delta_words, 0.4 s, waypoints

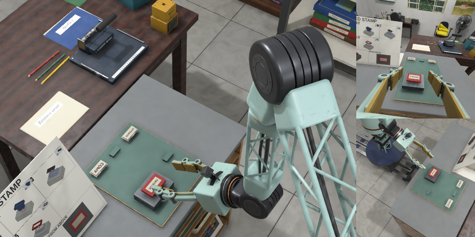R -27 1376 805, -69 55 47, 57 1 82, 92. Camera 1538, 0 80 60, 100 0 0

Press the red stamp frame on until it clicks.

done
